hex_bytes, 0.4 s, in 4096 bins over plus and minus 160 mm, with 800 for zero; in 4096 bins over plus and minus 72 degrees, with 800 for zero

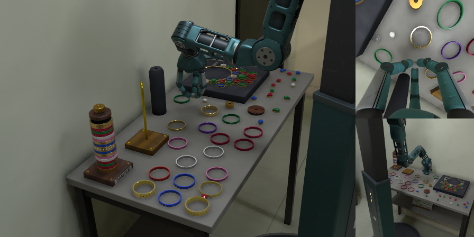R 22 661 1338, 1 100 3, -27 3 -96, 11, tips 0 -13 152, 12 7 152, -13 8 152. Base. Camera 739, -2 49 87, 100 5 0

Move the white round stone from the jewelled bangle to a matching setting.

7E02F083A7E680D9B1FFF800800800800800800800800800800800800
